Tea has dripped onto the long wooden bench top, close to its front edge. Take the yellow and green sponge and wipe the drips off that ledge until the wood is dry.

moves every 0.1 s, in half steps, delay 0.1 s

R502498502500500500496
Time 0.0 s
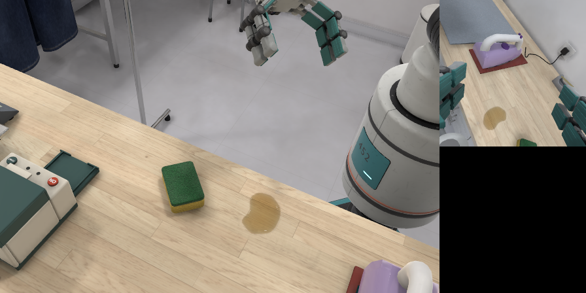C548 R535591378522547414410476463120e624505427

R490508501504502500500
R472526500510506499488
R452548499518508497500
R436566499524510497493
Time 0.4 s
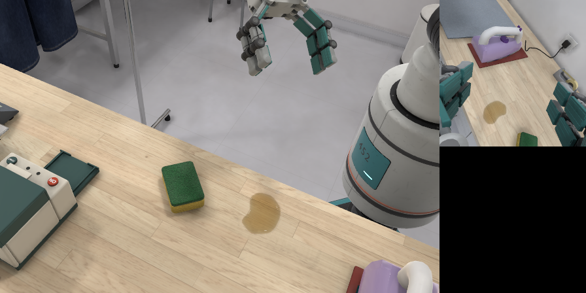C548 R530595378520551416409478464108e621505427

R426572500526514497500
R426574500528514496492
R426574502528514496500
R426574500528514498500
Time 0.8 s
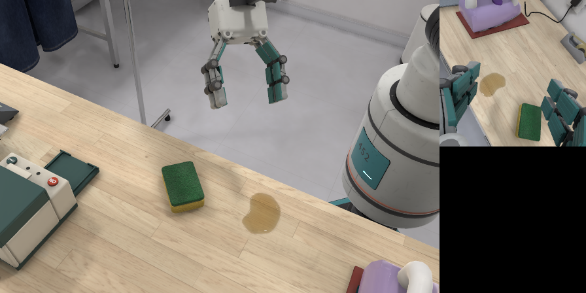C548 R514612377515566426405488470093e605508427

R426572500530514498500
R426572500530514498500
R432568502526514499500
R442558501522512497500
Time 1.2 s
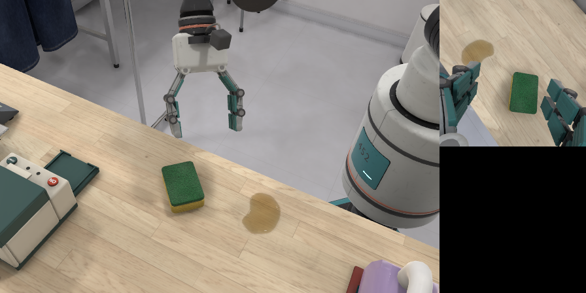C548 R497629377510580441403496478094e589513424

R456542500518510499500
R468530500514506499500
R482516501508504500500
hold
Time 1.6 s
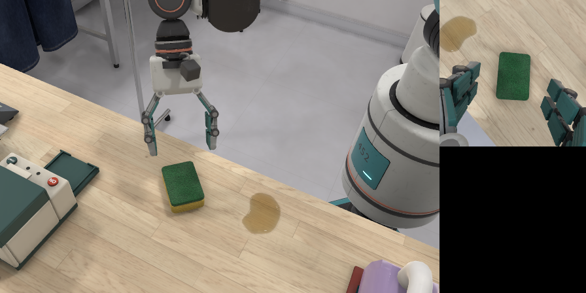C548 R487639377509586450401501484094e578518421

R502498502500500502500
hold
hold
hold
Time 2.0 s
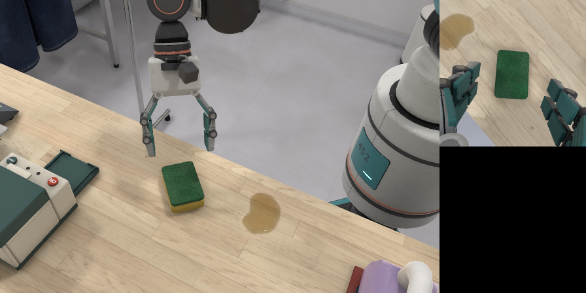C548 R487639377508587451401500484094e577519421

hold
R502494502
hold
hold
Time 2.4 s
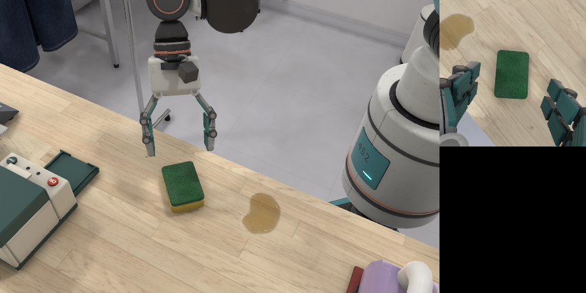C548 R487639377508587451401500484094e578519421

R502500500
R503512490
R505526480
R505540474
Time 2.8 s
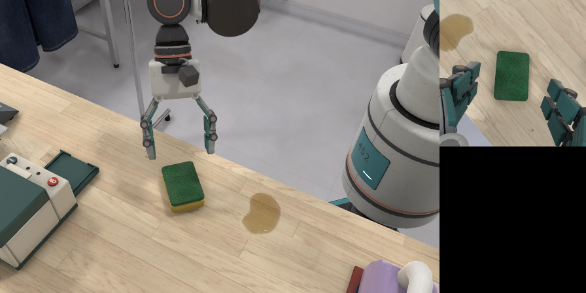C548 R487641375508587451401500484094e577519420

R504550472
R505550478
R505540486500498500500
R506526492
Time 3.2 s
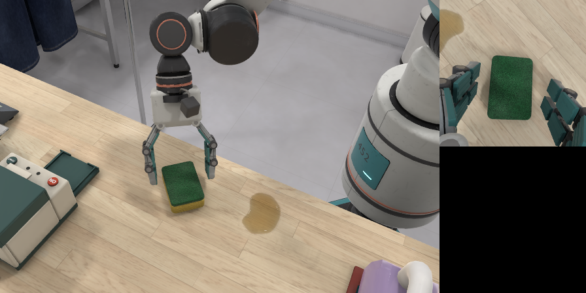C548 R488652370508587451401500484094e570524417

R502516496
R502506500
hold
R502498502500500500460
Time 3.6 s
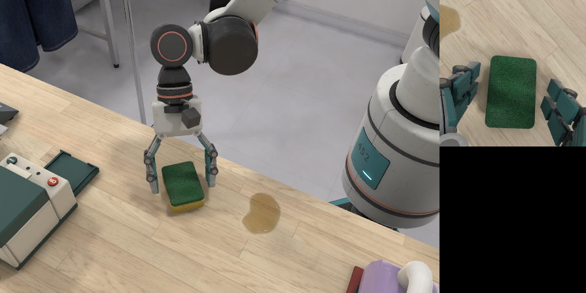C548 R488656369508587451401500483094e567526416

R502498502500500500460
R500496500500500500460
R500496500500500500460
R502498502500500500476
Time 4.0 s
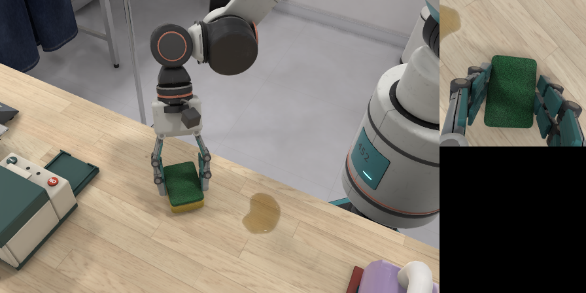C548 R488656369508587451401500483057e567526416

hold
hold
hold
hold
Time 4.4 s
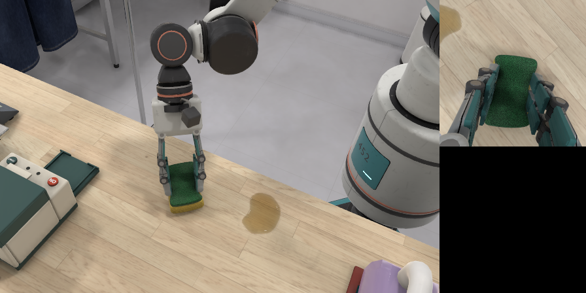C548 R488656369509587451401500483046e567526416

R502500500500500500497
hold
hold
R516484499500506500500
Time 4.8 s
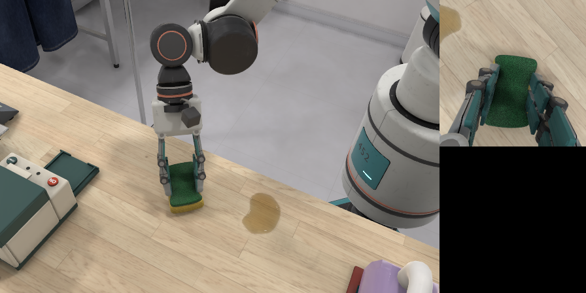C548 R488656369509587451401500483045e567526416

R532470498500512500500
R556464497500518502500
R574466498500526502500
R584484497500530500500
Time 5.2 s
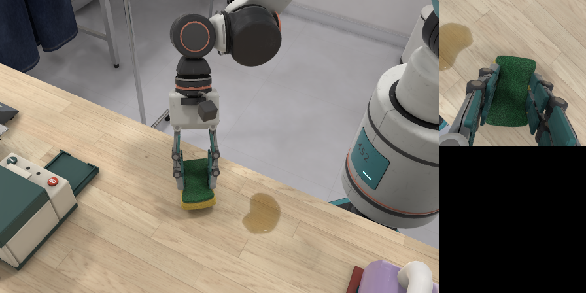C548 R497650368503587450400500494045e576520417

R582504496500528500500
R564522497500522500500
R548530499500516498500
R530526500500510498500
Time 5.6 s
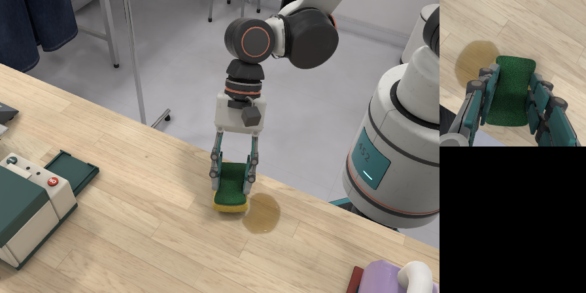C548 R513652367492587451401499514045e588514417

R518516501500506500500
R510506501
hold
hold
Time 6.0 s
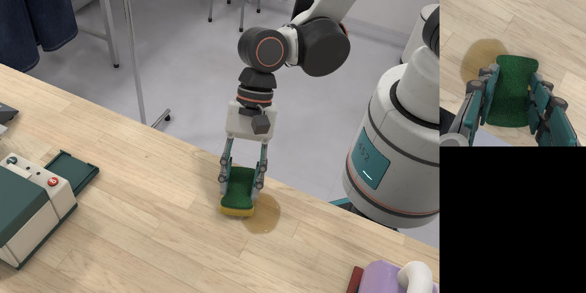C548 R516655367490587451402499518045e588514416

hold
R514502495
R527504488
R537502482
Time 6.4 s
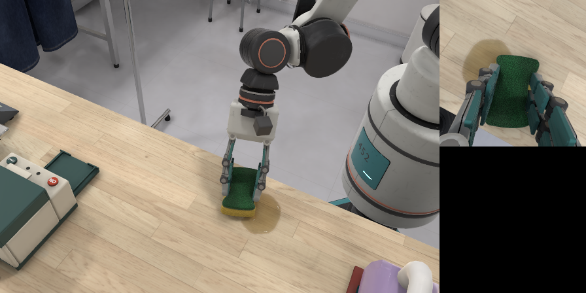C548 R518656366490587451402499518045e588514416

R543502478
R547502475
R549500475
R549500475
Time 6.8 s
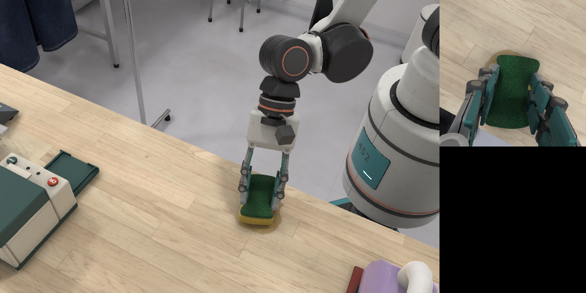C548 R526656362490587451402499518045e592513414

R545500476
R530500466498500498500
R514500457
R480502463
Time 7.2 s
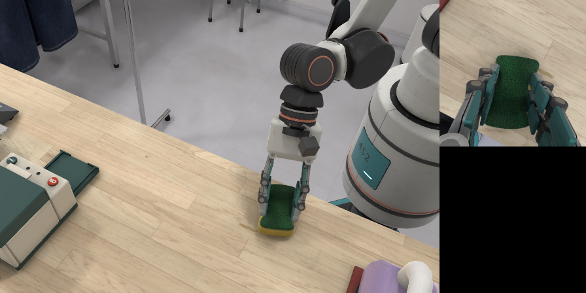C548 R534656355490587451402499519045e595512412

R451502481
R438500503
R437500523
R443500529
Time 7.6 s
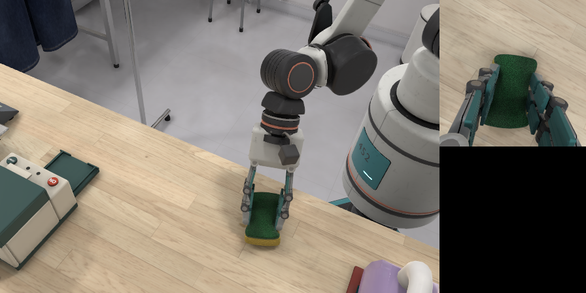C548 R524656353491587451402500519045e591514410

R455500526
R473500515
hold
hold
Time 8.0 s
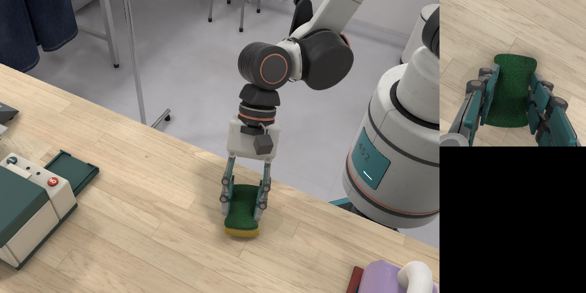C548 R517656357491586450402501519045e586515412

hold
R484484509502494502500
R467468516502488502500
R447460525500482500500
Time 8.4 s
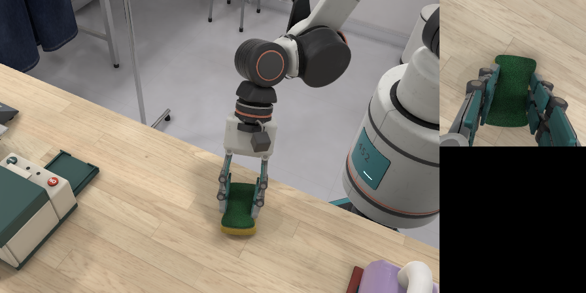C548 R514654357492587451401500516045e587515412

R434464530498476500500
R422482536498472500500
R420502536500472500500
R432518530500476500500
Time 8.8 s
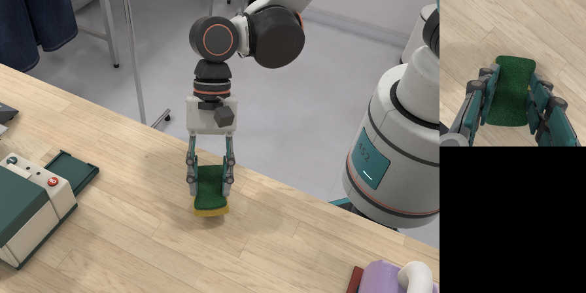C548 R499649364502586450400500497045e582517415

R451526523500482502500
R471524516500488502500
R485516511500494500500
hold
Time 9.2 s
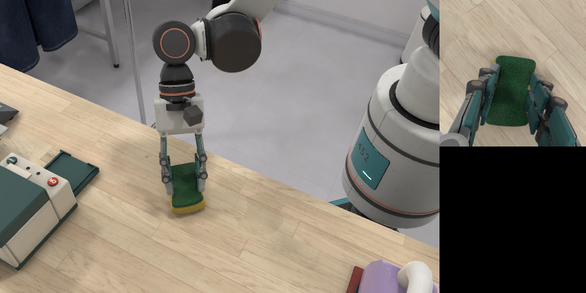C548 R489655368508586450401500484045e569524416

R500500502
hold
hold
R500500502500500502540
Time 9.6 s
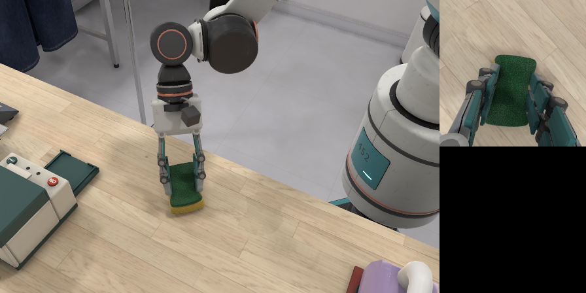C548 R488655369509586450401500484045e568525416

R500498502500500502540
R502498502502500500540
R502498500500500500536
hold
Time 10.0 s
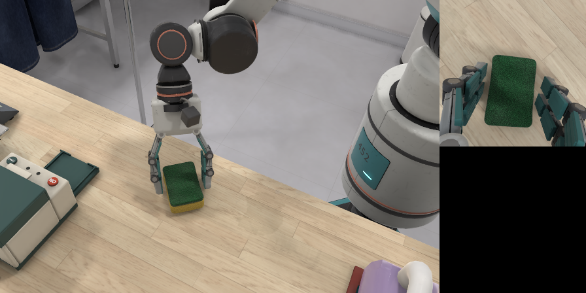C548 R488655369508587451401500484089e568525416

hold
R502494502
R500480506
R501462512
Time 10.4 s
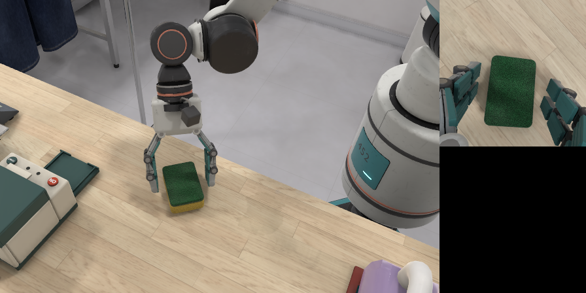C548 R488654369508586450401500484092e568525416

R499442522
R498430530
R496426536
R496430540
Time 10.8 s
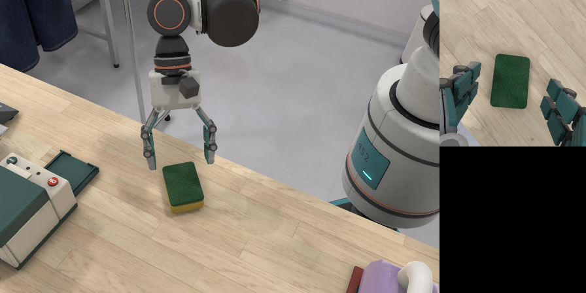C548 R487642374508586450401500483092e575520419

R496442536500500500500
R496456528
R499474516
hold
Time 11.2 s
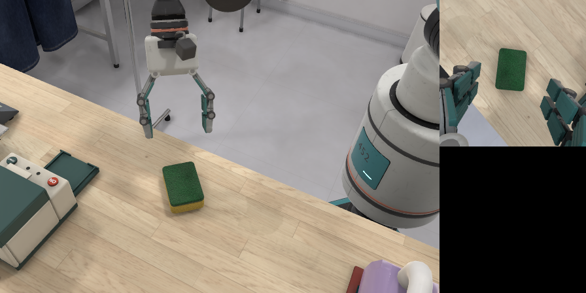C548 R486630381508587451401500484092e582516422

R502498500
hold
hold
hold
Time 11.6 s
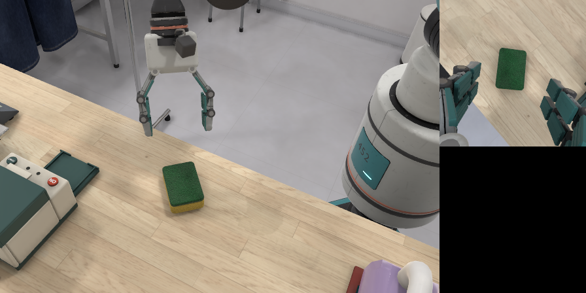C548 R486630381508587451401500484092e582516422

hold
hold
hold
hold
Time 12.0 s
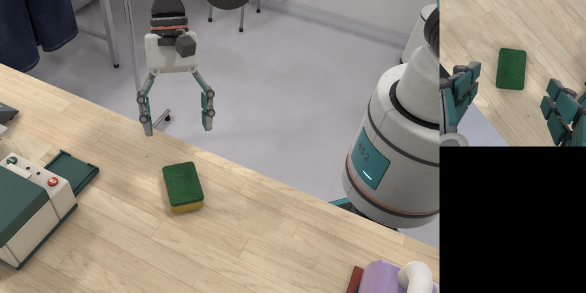C548 R486630381508587451401500484092e582516422

hold
hold
hold
hold
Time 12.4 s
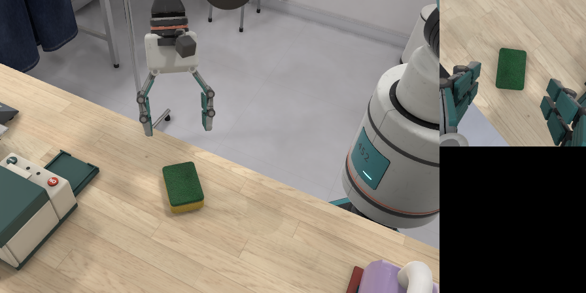C548 R486630381508587451401500484092e582516422

hold
hold
hold
hold
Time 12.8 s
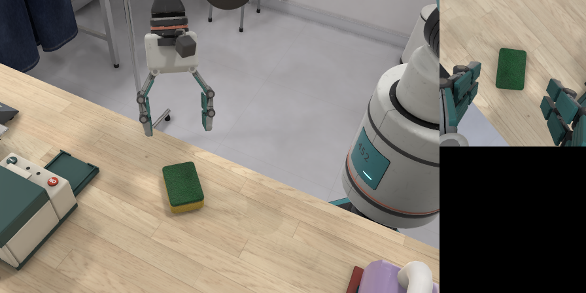C548 R486630381508587451401500484092e582516422

done
